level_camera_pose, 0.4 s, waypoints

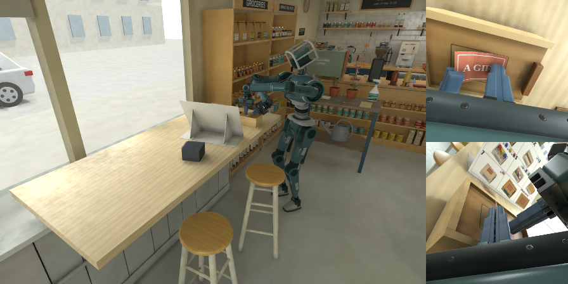R 314 626 1838, -70 14 -70, -45 -85 28, 0. L 255 635 1857, 0 100 0, -85 0 53, 0. Base. Camera 1739, -1 43 90, 100 1 0
R578656710430514430455415528000 L564659714500600500415500553000 B500500500

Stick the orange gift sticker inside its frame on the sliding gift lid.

L564660714
